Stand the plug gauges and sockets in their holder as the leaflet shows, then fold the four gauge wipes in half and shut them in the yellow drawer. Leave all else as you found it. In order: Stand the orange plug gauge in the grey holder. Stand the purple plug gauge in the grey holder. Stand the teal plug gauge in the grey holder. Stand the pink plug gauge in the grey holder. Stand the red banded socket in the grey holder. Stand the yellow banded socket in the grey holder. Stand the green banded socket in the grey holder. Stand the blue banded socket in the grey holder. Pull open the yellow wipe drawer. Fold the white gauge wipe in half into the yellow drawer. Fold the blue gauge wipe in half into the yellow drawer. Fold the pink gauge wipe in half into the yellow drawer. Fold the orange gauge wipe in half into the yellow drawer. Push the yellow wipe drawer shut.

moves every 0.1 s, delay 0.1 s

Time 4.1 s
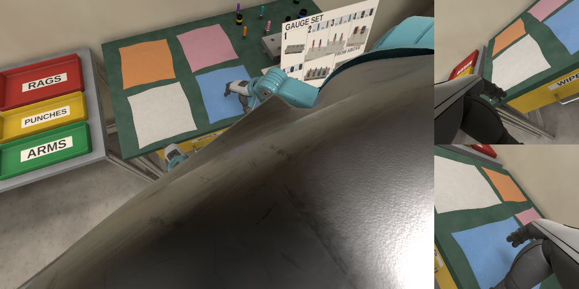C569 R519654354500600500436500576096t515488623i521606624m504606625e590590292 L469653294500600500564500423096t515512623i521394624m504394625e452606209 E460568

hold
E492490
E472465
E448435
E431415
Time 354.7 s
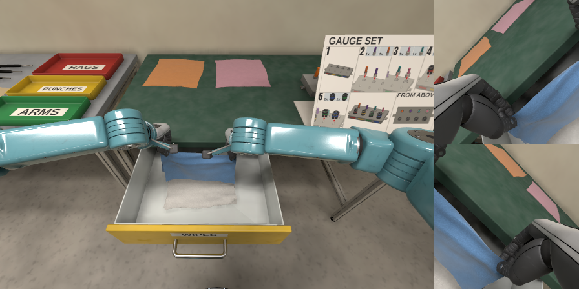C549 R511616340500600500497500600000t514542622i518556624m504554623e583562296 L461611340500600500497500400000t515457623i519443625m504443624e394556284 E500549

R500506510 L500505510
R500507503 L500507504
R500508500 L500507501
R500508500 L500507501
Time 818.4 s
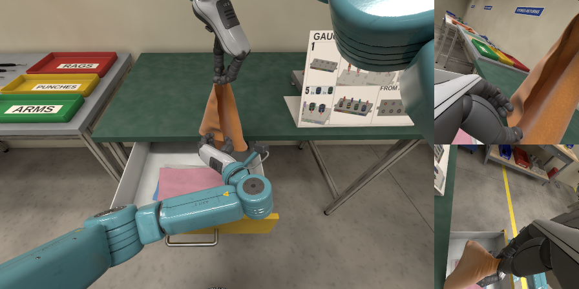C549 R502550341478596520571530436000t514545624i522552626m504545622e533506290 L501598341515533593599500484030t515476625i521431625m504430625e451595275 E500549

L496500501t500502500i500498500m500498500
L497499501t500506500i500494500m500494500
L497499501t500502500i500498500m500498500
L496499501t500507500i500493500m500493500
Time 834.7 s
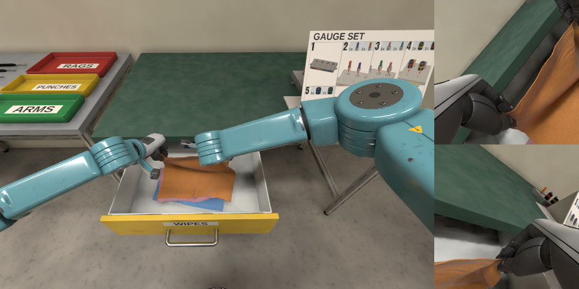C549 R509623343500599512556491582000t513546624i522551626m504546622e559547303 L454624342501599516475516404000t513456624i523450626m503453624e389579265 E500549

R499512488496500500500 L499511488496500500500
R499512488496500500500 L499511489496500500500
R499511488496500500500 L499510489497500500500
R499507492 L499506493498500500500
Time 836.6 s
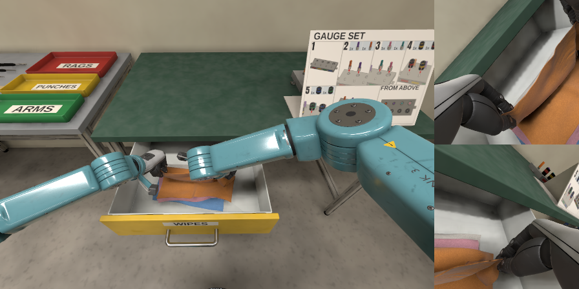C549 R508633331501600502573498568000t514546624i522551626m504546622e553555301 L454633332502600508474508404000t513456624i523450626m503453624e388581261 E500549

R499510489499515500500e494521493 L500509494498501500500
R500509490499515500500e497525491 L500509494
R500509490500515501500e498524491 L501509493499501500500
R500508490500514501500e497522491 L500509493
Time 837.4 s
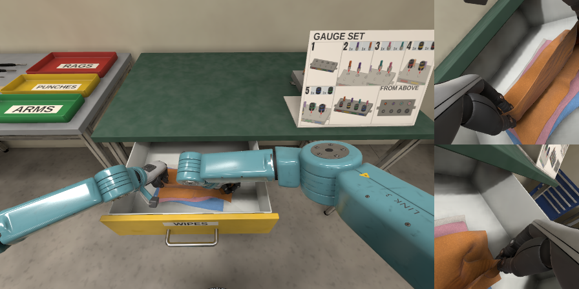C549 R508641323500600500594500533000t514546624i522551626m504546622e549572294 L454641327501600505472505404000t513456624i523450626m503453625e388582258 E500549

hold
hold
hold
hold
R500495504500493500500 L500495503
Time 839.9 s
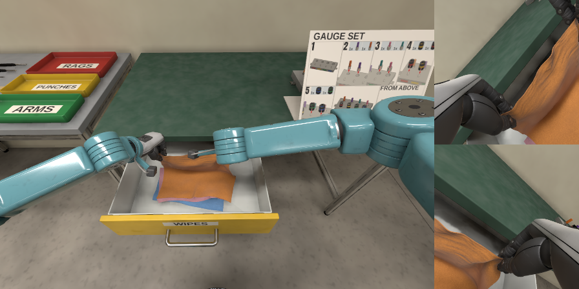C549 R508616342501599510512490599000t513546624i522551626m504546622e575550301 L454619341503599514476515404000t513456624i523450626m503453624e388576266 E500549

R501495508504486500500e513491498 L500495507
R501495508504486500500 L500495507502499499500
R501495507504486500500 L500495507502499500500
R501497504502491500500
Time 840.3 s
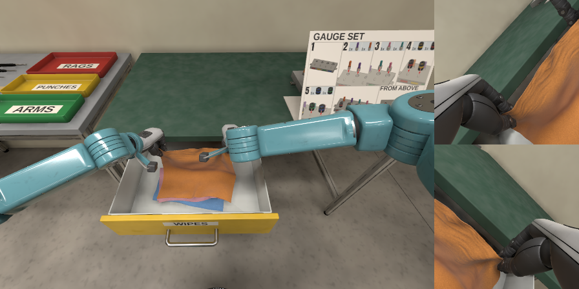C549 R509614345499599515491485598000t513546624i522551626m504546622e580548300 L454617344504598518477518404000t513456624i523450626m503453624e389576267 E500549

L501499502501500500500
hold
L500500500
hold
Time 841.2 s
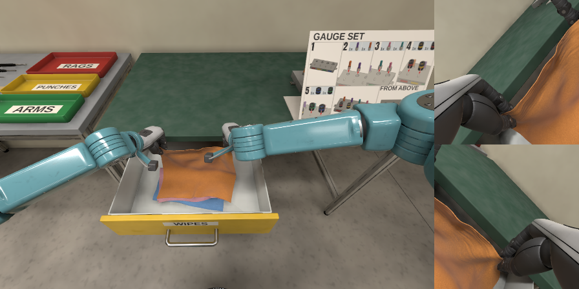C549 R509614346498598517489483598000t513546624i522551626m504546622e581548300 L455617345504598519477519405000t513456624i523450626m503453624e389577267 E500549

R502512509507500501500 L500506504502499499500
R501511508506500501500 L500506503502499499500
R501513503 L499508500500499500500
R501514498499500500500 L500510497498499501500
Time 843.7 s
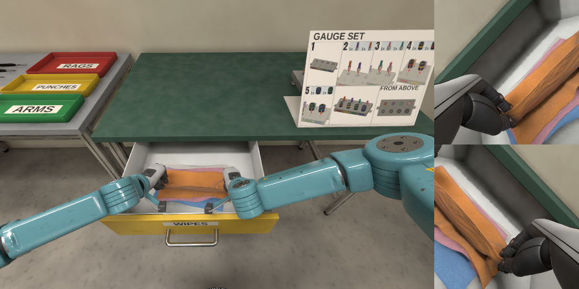C549 R510642324499600509492491599000t513546624i522551626m504546622e579566295 L454641327502599512487512402000t513456624i522450626m503453624e390586256 E500549

Rt505526487i497479490 Lt505473487i496521490
Rt504518492i498486494m500500499 Lt504481491i497514493m501503497
Rt503501498i499500499m500508502 Lt503498498i498501498m501494500
Rt502489500i499508499m500512502 Lt502509501i499492500m501489501
Rt502486501i499513501m500512503 Lt502512501i499488501
Rt501485501i499508499m500511503 Lt502512501i499491499m501490500
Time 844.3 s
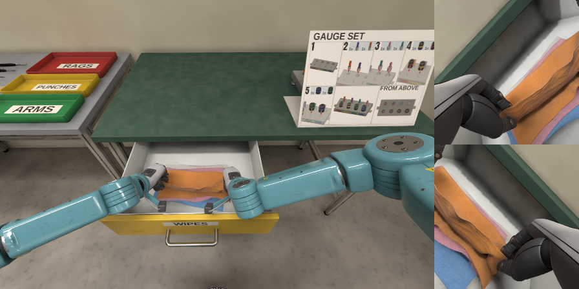C549 R510642324499600509492491599004t515539624i522559626m504556624e579566295 L454641327502599512487512402005t515463624i521442626m504444625e390586256 E500549

Lt501506500i500496499m500494500
Rt500498500i500499499 Lt500501500i500500499m500498500
Rt500498500i500501500m500503500 Lt500502500i500498500m500497500
Ri500502500m500504500 L500500499t500503500m500497500
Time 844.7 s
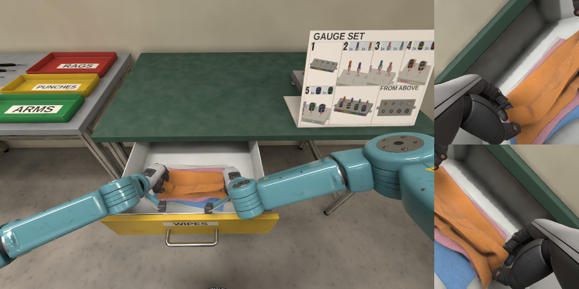C549 R510642324499600509492491599016t515531624i521562625m504561625e579565295 L454641327502599512487512402015t515468624i521438625m504438625e390586256 E500549

R501500500t500498500i500503500 L499500499i500497500
R502500500t500495500i500505500m500506500 L498500499t500505500i500495500m500495500
R503500500t500497500i500503500m500503500 L497500499t500503500i500497500m500497500
R508500500499500500500t500496500i500504500m500504500 L492500497498500501500t500504500i500496500m500496500
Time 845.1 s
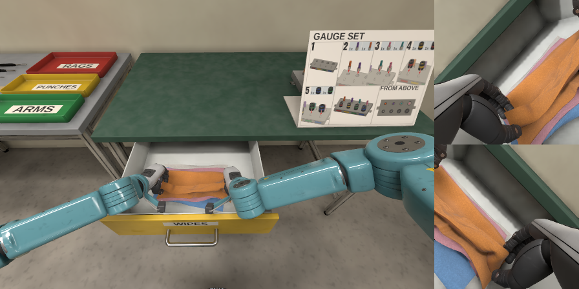C549 R511642324499600509492491599025t515527624i521567625m504567625e580565295 L453641327502599512487512402025t515473624i521433625m504433625e389586255 E500549

R513499499498501500500 L485499496496500501500
R516497499497501500500e513491499 L482497496496500500500
R515494500497500500500 L482494496496500500500
R512483501497500499500 L487484498496500501500
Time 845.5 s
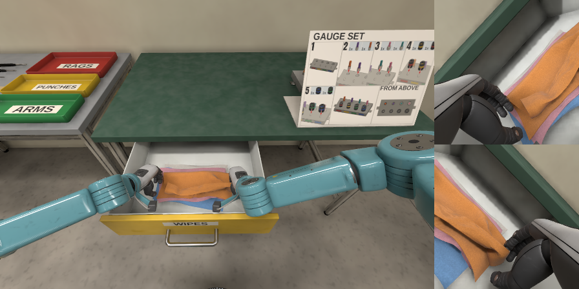C549 R516640324499600506492494600029t515525624i521569625m504569625e585562295 L447640325501600507487507401029t515475624i521431625m504431625e385581254 E500549

R508472502497500499500 L493472500497500501500
R503462504e509475504 L498463502e492482509
R501461505e507474504 L499461504
R499473504e504483503 L500474503
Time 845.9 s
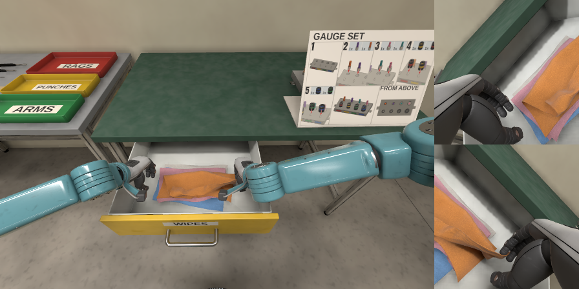C549 R518626325500600503492497600030t515525624i521569625m504569625e589553296 L445626325500600504487504401029t515475624i521431625m504431625e381575256 E500549

Re502493501 L500490501
hold
R500500500
hold
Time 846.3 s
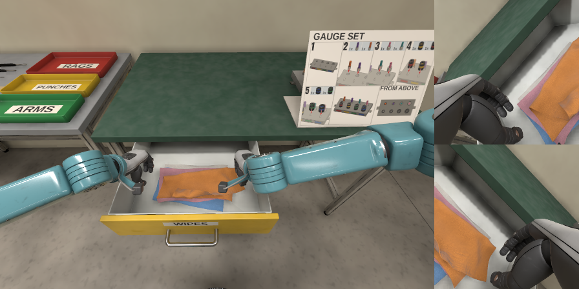C549 R518624326500600503492497600030t515525624i521569625m504569625e590552296 L445624325500600504487504401029t515475624i521431625m504431625e381574257 E500549

hold
hold
L500500501
hold
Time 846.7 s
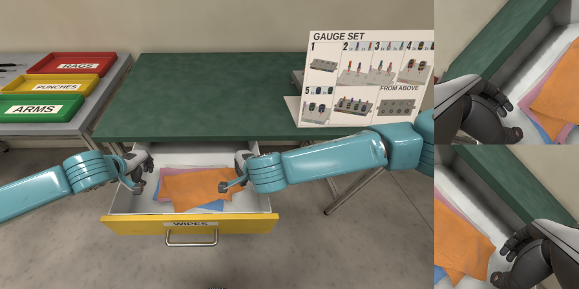C549 R518624326500600503492497600030t515525624i521569625m504569625e590552296 L445624326500600504487504401029t515475624i521431625m504431625e381574257 E500549

hold
hold
L506503497500508500500t500506500i500495500m500495500
L511505495500516500500
L513506494500519500500
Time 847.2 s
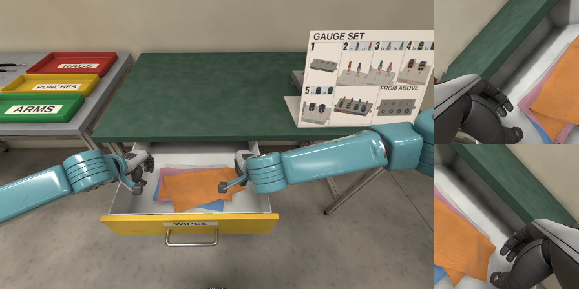C549 R518624326500600503492497600030t515525624i521569625m504569625e590552296 L446625325500600504480504402035t515478624i521428625m504428625e381573257 E500549

L513506494500519500500
L514506494499519500500
L513506494499519500500
L514506494500519500500
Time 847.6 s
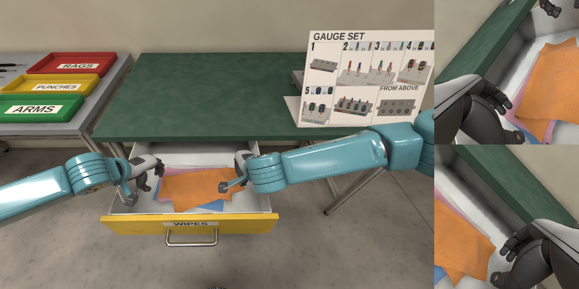C549 R518624326500600503492497600030t515525624i521569625m504569625e590552296 L452627323501600503454503411040t515481624i521426625m504426625e380572258 E500549

L514505494500519499500
L514506494499519499500
L513506495499519500500
L513508494500519500500
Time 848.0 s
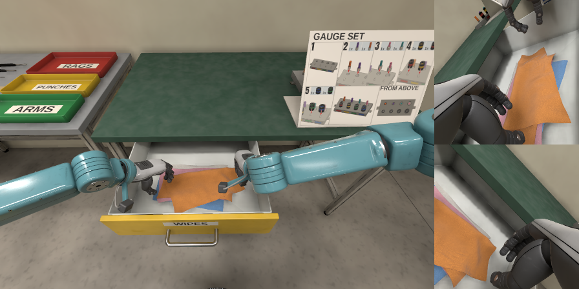C549 R518624326500600503492497600030t515525624i521569625m504569625e590552296 L458630320502600502431503427040t515481624i521426625m504426625e382571261 E500549

L513510494500518500500
L513511493500518500500
L513511494500518500500
L513511493500518500500
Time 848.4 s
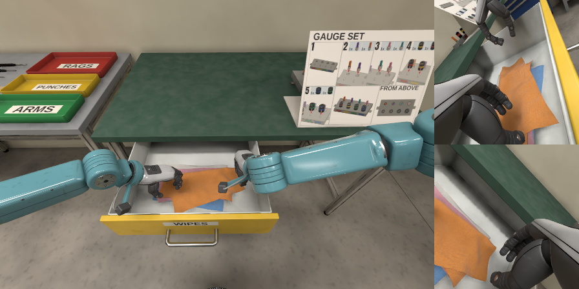C549 R518624326500600503492497600030t515525624i521569625m504569625e590552296 L463634317502600502414503448040t515481624i521426625m504426625e384572265 E500549

L512511494500517500500
L513511494500517500500
L513511493500518500500
L513511493500518500500
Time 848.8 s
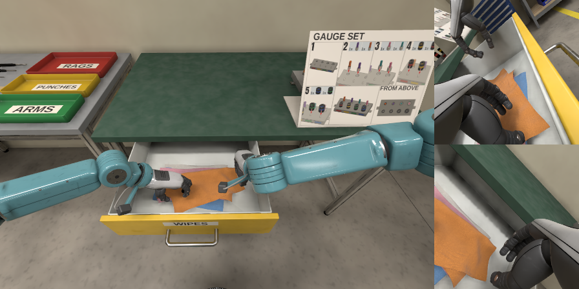C549 R518624326500600503492497600030t515525624i521569625m504569625e590552296 L469639315503600501404503471040t515481624i521426625m504426625e389574269 E500549

L512511494500517500500
L508507496500511500500
hold
hold
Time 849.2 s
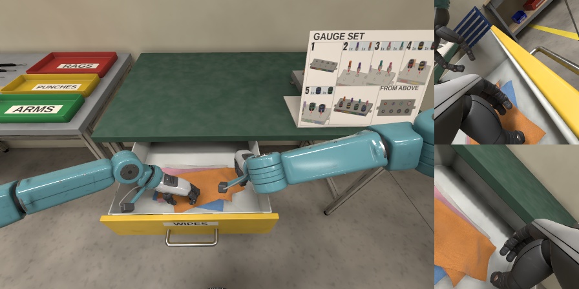C549 R518624326500600503492497600030t515525624i521569625m504569625e590552296 L473642312503600500400503491040t515481624i521426625m504426625e392575272 E500549

hold
hold
L499505500500500499500i500499500m500499500
L499510500500500498500e500502500
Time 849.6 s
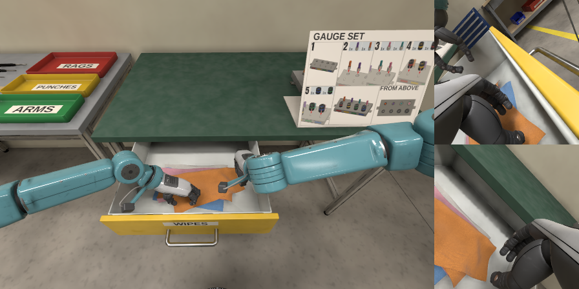C549 R518624326500600503492497600030t515525624i521569625m504569625e590552296 L473643313503600500400503491040t515481624i521426625m504426625e392576271 E500549

L499512500
L499511500500500498500
L500509500
L500506500
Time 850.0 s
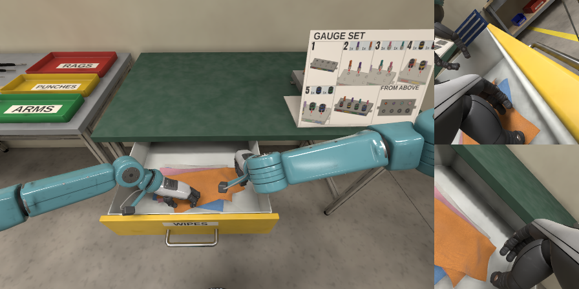C549 R518623325500600503492497600030t515525624i521569625m504569625e590551296 L472647312506600500401506491041t515481624i521425625m504425625e393577271 E500549

L500504501
L500505500
L500505500
L500504499
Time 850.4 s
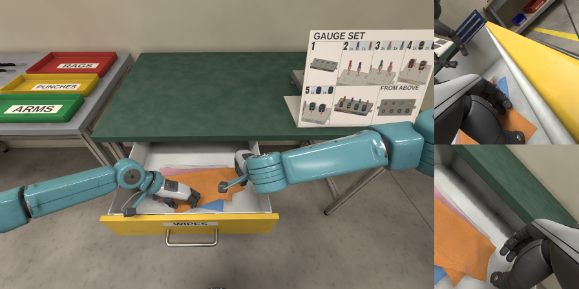C549 R518623325500600503492497600030t515525624i521569625m504569625e590551296 L472649313506600501401506491041t515481624i521425625m504425625e393578271 E500549

L500504499
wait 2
Lt500498500i500501500m500502500
L501503499t500496500i500502500m500501500
L502503499t501486498i500508499m500504499
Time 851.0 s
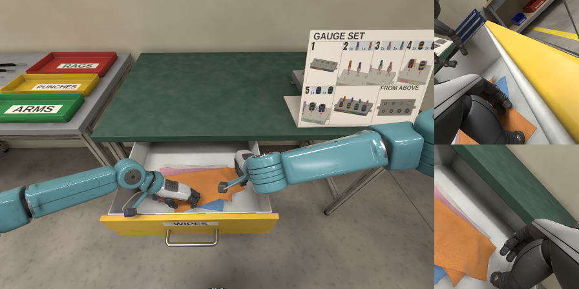C549 R518624325500600503492497600030t515525624i521569625m504569625e590551296 L473649313506600501401506490040t515480624i521426625m504426625e394578271 E500549

Lt502477494i500514497m500507498
Lt502478494i499514497m500508498
Lt501487496m500507499
L500501500t500498500i500503500
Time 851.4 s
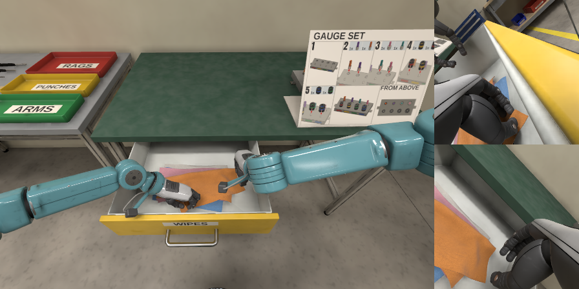C549 R518623325500600503492497600030t515525624i521569625m504569625e590551296 L473649312506600500401506491005t517457619i520441622m504434623e394578271 E500549

L501501501t499504503i500499502m500503501
Lt499506503i500497502m500501501
L501500500t499506503m500501501
Lm500500501
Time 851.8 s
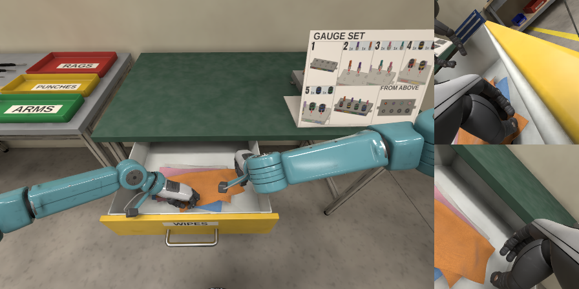C549 R518623325500600503492497600030t515525624i521569625m504569625e590551296 L474649313506600500401506491009t516461621i520439624m504437624e394578271 E500549

L500501500t499505502i501498501
L501501500t499508503i501497502m500499502
Lt499509502
L501502500t500506502i500501500m500500501
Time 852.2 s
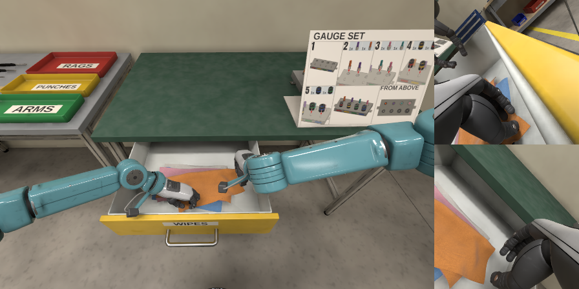C549 R518623325500600503492497600030t515525624i521569625m504569625e590551296 L474649313506600501401506491014t515466623i521436626m504438625e394578271 E500549

Lt500499500i500503499
L500503500t501494499i500505498m500501499
hold
hold
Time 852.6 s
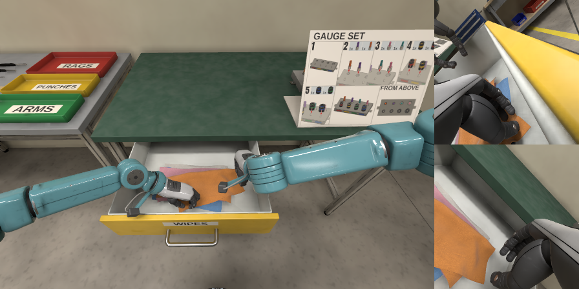C549 R518624325500600503492497600030t515525624i521569625m504569625e590551296 L474649313506600501401506491008t516462623i521440624m504439624e395578271 E500549

Lt500500501
Li500499501m500499501
hold
Lt500502501m500500501
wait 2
L500498499t500503500
L500493499
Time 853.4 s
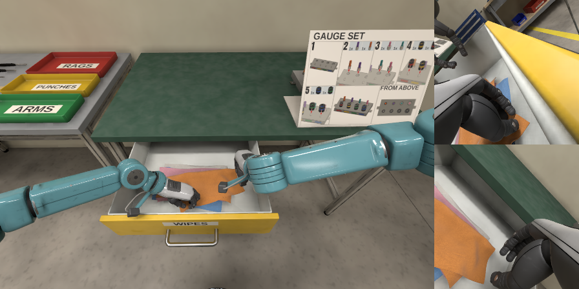C549 R518624325500600503492497600030t515525624i521569625m504569625e590551296 L474649313506600501401506491009t516463624i521440625m504439625e394578271 E500549

L499490500t500504500i500499500m500499500
L497490501t500505501i500498501m500498501
L496492501t500510501i500491501m500492501
L496493501t500505500i500496500m500497500
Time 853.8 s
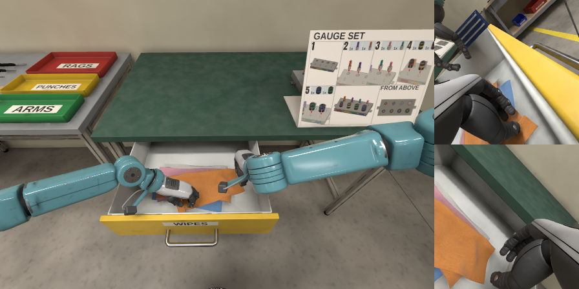C549 R518623325500600503492497600030t515525624i521569625m504569625e590551296 L473645313506600500401506491018t516469624i521437626m504436626e393577271 E500549

L495495501t500508500i500493500m500494500
L494497501t500502500i500499500m500499500
L494499501t500507500i500494500m500494500
L495500501t500509500i500491500m500491500
